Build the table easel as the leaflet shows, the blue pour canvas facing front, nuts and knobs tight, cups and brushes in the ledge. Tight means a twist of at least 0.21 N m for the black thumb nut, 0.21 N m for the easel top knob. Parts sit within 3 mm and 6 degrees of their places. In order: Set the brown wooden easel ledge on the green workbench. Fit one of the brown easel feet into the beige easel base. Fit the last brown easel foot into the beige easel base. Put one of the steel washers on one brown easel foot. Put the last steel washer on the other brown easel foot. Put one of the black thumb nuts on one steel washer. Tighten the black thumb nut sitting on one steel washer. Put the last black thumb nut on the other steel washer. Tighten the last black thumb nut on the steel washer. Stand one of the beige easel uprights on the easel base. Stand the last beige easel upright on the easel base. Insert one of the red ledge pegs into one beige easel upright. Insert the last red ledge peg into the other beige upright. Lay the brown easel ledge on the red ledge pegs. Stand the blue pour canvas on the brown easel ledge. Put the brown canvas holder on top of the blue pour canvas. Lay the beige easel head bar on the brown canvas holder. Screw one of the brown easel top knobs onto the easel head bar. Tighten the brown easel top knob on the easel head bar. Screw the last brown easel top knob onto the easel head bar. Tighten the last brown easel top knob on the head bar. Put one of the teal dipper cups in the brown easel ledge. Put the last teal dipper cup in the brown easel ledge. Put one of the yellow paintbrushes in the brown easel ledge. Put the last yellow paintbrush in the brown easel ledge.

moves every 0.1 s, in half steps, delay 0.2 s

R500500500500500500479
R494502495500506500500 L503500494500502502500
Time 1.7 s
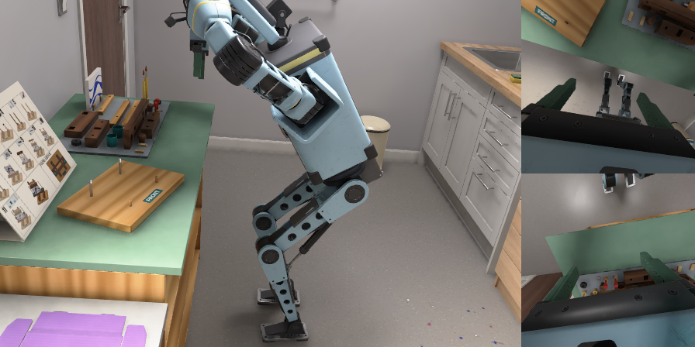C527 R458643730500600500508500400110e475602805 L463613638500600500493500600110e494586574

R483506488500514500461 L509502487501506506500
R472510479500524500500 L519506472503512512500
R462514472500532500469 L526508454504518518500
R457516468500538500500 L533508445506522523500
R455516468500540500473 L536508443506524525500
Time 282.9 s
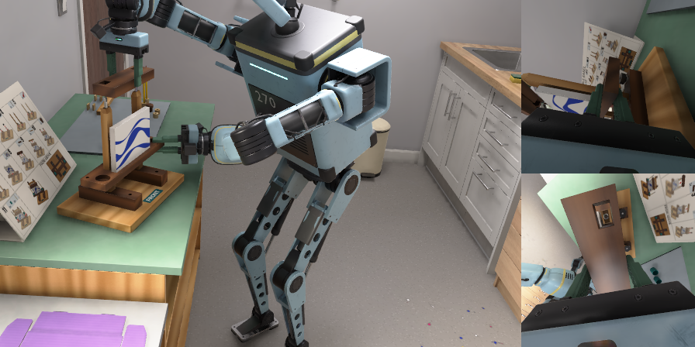C527 R425608574501600500404501528060e430571650 L435662604402500478500600501020e508629549

hold
hold
R500504502
R500508502502500500500
R500510500
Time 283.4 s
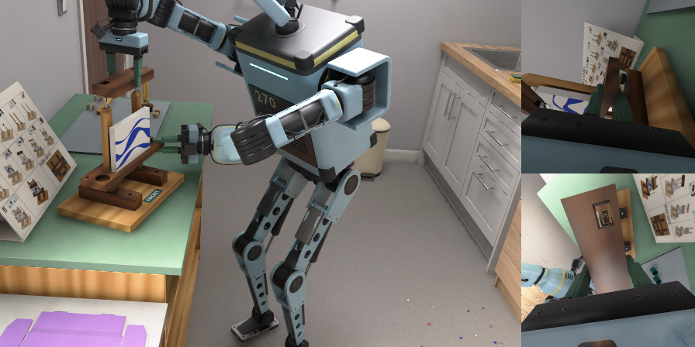C527 R425608574500600500404501528060e430571650 L435662604402500478500600501020e508629549

R500508500
hold
hold
R500500500
hold
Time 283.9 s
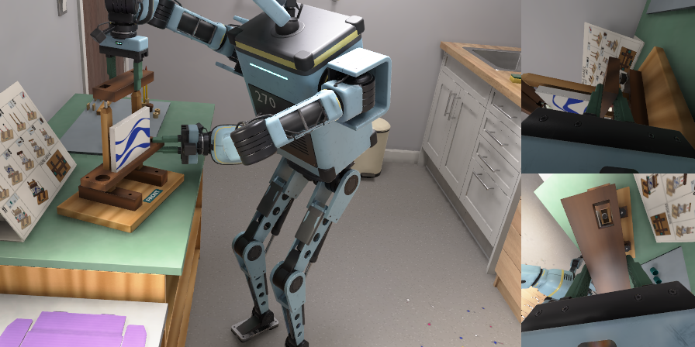C527 R425610574500600501404500528060e429572650 L435662604402500478500600501020e508629549

hold
hold
R502510500
R502520500500502500500
R502530500
R500532502
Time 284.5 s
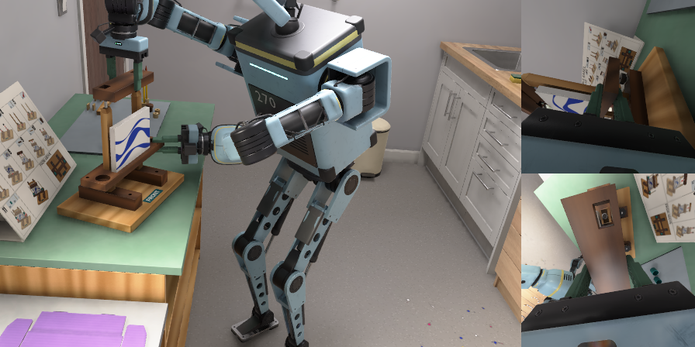C527 R425611574500600501404500528060e429572650 L435662604402500478500600501020e508629549

R500526500
R500518500
R502516500
R500518500
R500518500e498502502
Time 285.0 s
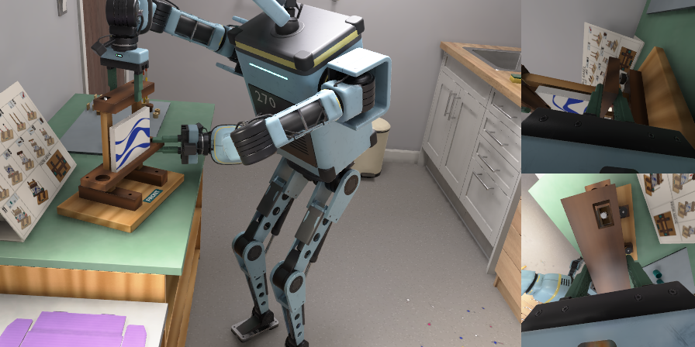C527 R425618574500600501404500529060e427576651 L435662604402500478500600501020e508629549

R500518500e498502502
R500518500e498502500
R500520500e496508504
R500520500
R500522502
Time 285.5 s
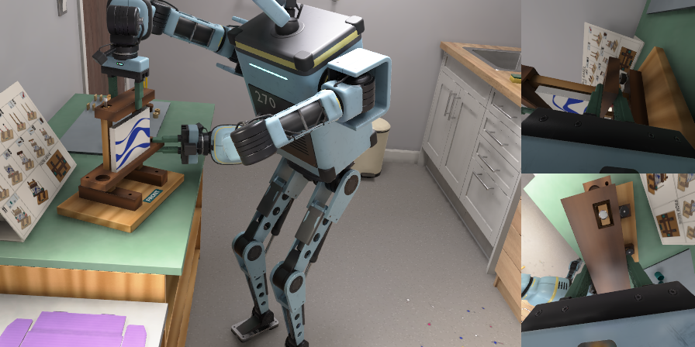C527 R425623574500600501404500529060e426577652 L435662604402500478500600501020e508629549

R500518500
R500518500
R500514500
R500510500
R500506500
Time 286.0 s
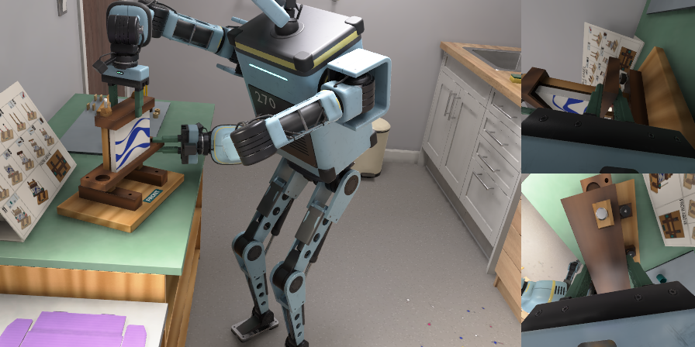C527 R425628574500600500404500529060e425580652 L435662604402500478500600501020e508630549

hold
hold
R500502500502500500512
hold
R500502500500500500500
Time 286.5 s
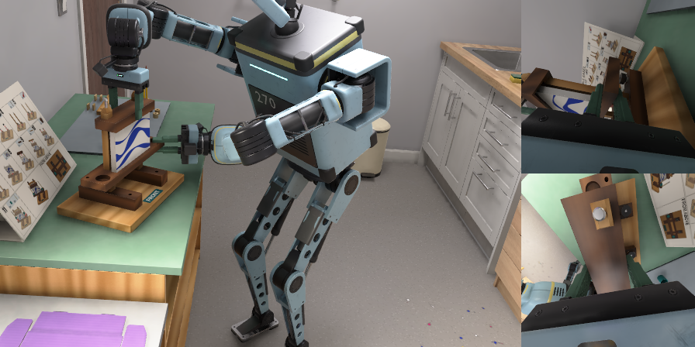C527 R425630574501600500404500529060e424580652 L435662604402500478500600501020e508630549

R500500500
hold
hold
L500500500500500500512
hold
